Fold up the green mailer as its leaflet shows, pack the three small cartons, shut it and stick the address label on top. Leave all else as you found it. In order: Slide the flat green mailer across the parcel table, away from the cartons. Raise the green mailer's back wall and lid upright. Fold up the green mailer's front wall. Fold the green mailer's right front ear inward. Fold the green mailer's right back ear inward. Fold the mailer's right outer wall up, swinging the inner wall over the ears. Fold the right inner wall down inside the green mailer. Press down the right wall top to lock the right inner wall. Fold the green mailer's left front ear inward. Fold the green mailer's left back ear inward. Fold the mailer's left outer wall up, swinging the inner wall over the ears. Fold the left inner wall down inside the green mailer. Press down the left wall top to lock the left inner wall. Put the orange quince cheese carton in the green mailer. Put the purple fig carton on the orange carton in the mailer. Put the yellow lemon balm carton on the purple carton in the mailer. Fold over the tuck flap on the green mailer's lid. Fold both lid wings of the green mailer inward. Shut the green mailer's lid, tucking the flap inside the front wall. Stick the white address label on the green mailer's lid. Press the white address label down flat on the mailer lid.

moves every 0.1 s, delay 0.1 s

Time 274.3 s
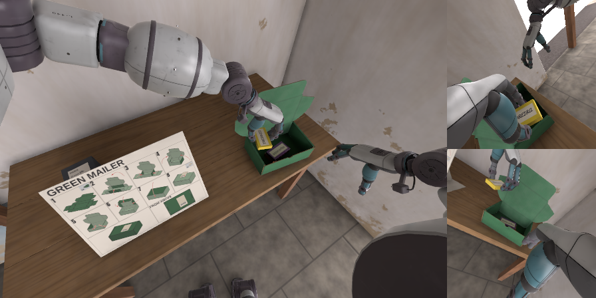C555 R608647326500600500461500592119t521486652i530630653m506630654e646604194 L540632359499600499403499474047t521479653i530412654m506411654e416532332

L538510527501479499500
L538514527502480500500
L535526524502482500500
L529538519502485500500e534537504
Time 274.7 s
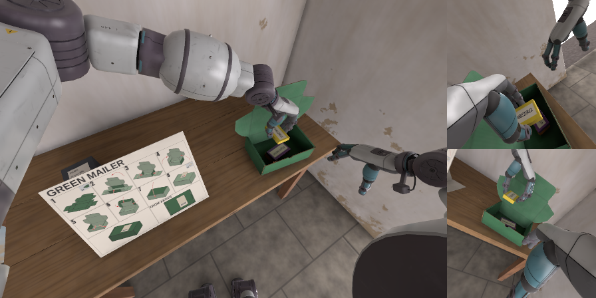C555 R608647326500600500461500592119t521486652i530630653m506630654e647604194 L556637369499600499414499449047t521479653i530412654m506411654e431541335

L517547512501491500500e524539500
L507547506502496500500e514535498
L500531502502499499500
L499514500
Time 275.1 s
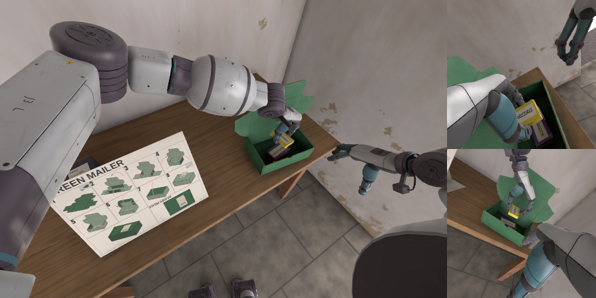C555 R608647326500600500461500592119t521486652i530630653m506630654e646604193 L561654373499600499421499439047t521479653i530412654m506411654e438554335

hold
hold
hold
hold
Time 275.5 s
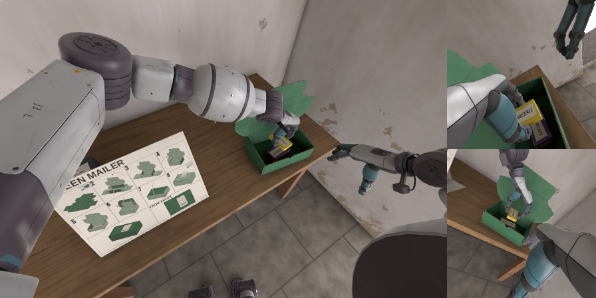C555 R608647326500600500461500592119t521486652i530630653m506630654e646604194 L561656373500600500420500439047t521479653i530412654m506411654e438555335

hold
hold
hold
L502511498
L502522496
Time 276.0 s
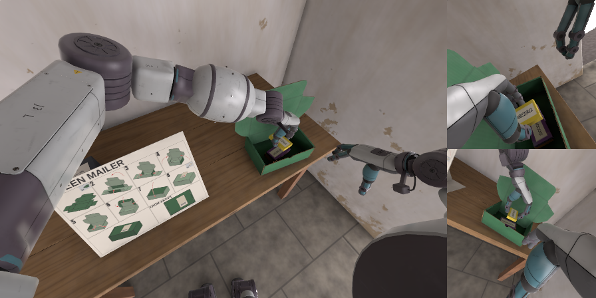C555 R608647326500600500461500592119t521486652i530630653m506630654e646604194 L561656373500600500420500439047t521479653i530412654m506411654e438556335

L502528496
L501522499e505514498
L500517500
L500512500
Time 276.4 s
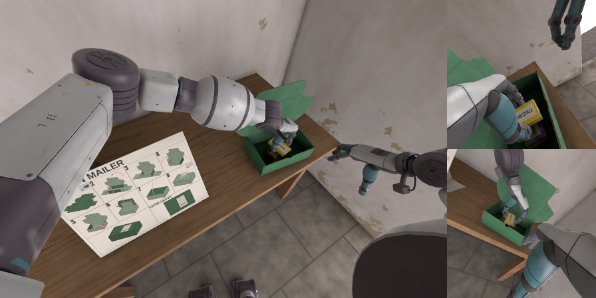C555 R608647326500600500461500592119t521486652i530630653m506630654e646604193 L562666372500600500420500439047t521479653i530412654m506411654e440563334

L500508499
hold
hold
hold
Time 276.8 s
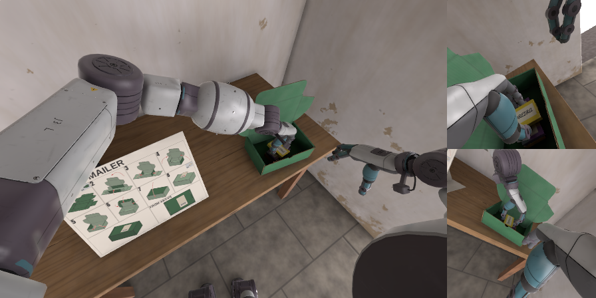C555 R608647326500600500461500592119t521486652i530630653m506630654e646604194 L562668372500600500420500439047t521479653i530412654m506411654e440564333

hold
hold
L500499500
hold
L500499500
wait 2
L500501500
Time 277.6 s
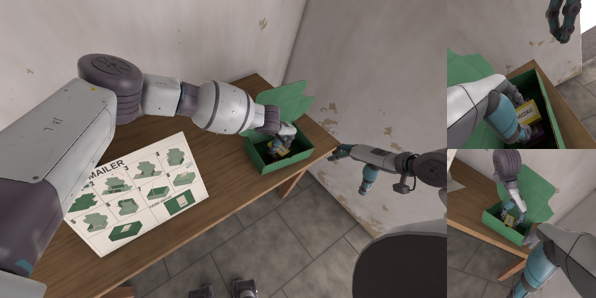C555 R608647326500600500461500592119t521486652i530630653m506630654e646604194 L562668372500600500420500439047t521479653i530412654m506411654e440564333

L500503500
L500504500
L500504500
L500504500
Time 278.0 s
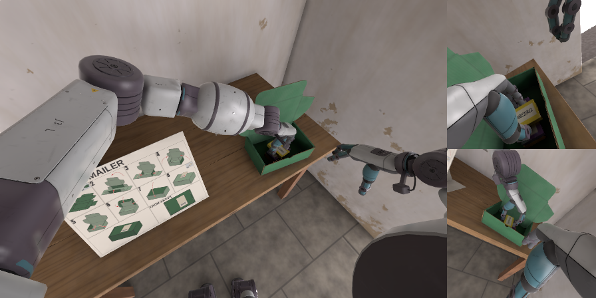C555 R608647326500600500461500592119t521486652i530630653m506630654e646604194 L562669372500600500420500439047t521479653i530412654m506411654e440565333

L500500500
hold
hold
hold
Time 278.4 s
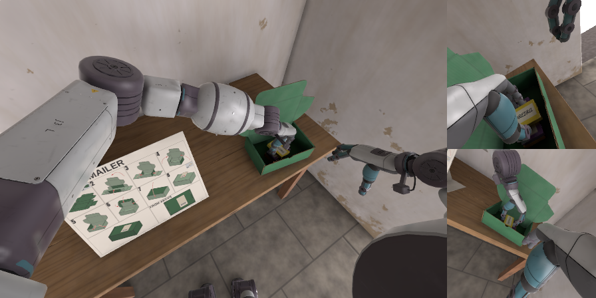C555 R608647326500600500461500592119t521486652i530630653m506630654e646604193 L562669372500600500420500439047t521479653i530412654m506411654e440565333

Lt502490499
hold
L500500500t501495500i500503500m500502500
L500499500t499500500i500501500m500499500
Lt499500500i500499500
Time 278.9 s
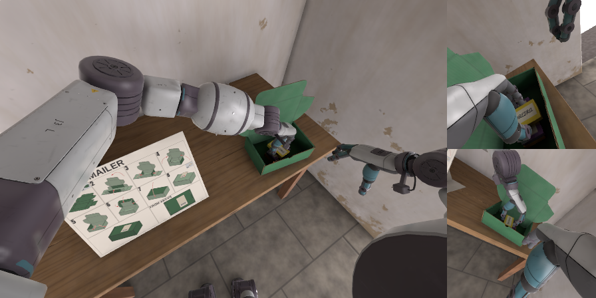C555 R608647326500600500461500592119t521486652i530630653m506630654e646604194 L562669372500600500420500439048t522480653i530412655m506411654e440565333

L500499500t499500500m500499500
L500493500t500501500i500499500m500499500
L500482500i500499500m500498500
L500471496t500505500i500494500m500494500
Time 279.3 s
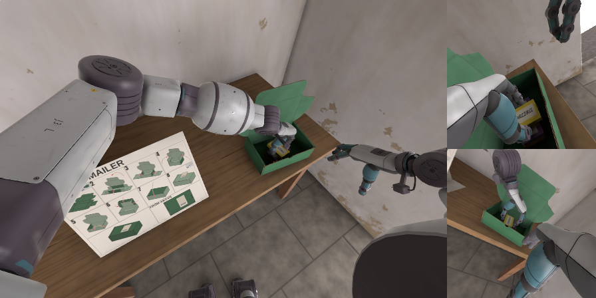C555 R608647326500600500461500592119t521486652i530630653m506630654e646604193 L562667372500600500420500439051t521481653i530410655m506409655e439563333

L500465489t500507500i500489500m500490500e492476504
L501467477t500506500i500490500m500491500e492478503
L503472466t500502500e492485501
L506482457t500499500e495496500
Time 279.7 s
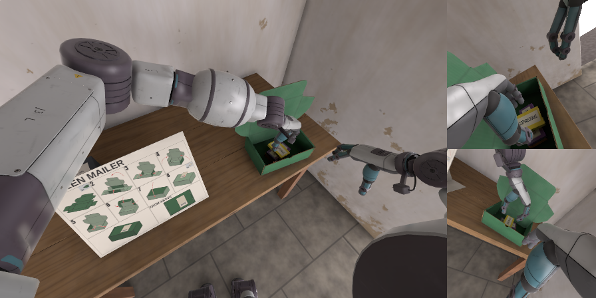C555 R608647326500600500461500592119t521486652i530630653m506630654e646604194 L562654366500600501421501439067t521487653i530400655m506400655e436555334

L508492455e500504500
L507499464
L504501481
hold
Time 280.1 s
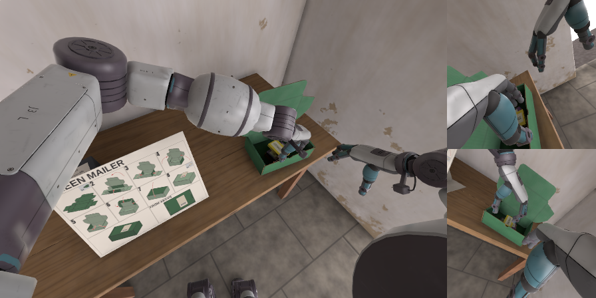C555 R608647326500600500461500592119t521486652i530630653m506630654e646604194 L565650350500600501421501439067t521486653i530399655m506399655e435557334

hold
hold
hold
B499497501
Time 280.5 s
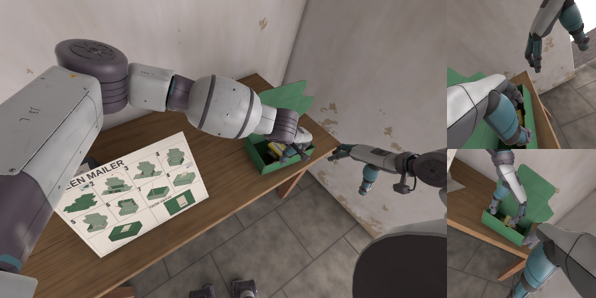C555 R608647326500600500461500592119t521486652i530630653m506630654e646604193 L565651350500600500421500439067t521486653i530399655m506399655e435557334

B497493503
L501500500 B495488505
B494484507
B492481508
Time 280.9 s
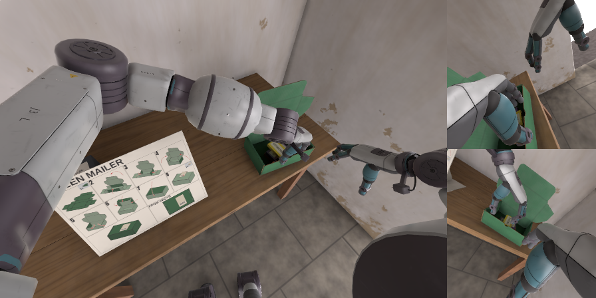C555 R608647326500600500461500592119t521486652i530630653m506630654e648604194 L565651350500600500420500439067t521486653i530399655m506399655e437557334

B491477509
B490474510
B489471512
B487469513
